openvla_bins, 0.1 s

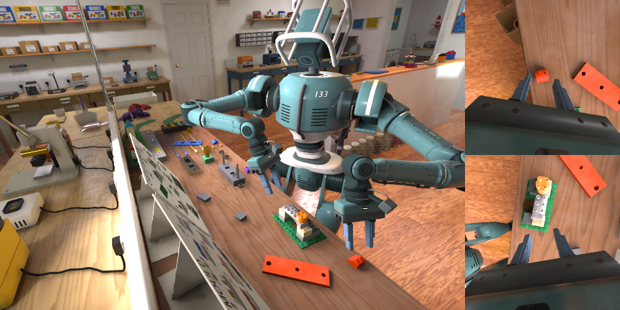R 137 107 793, 35 92 16, -67 36 -65, 43. L 338 235 634, 10 98 15, -99 11 -6, 43. Base. Camera 583, -6 -89 -45

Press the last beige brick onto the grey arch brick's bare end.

112 120 141 128 134 131 101 127 130 129 127 109 119 101 128 128 128
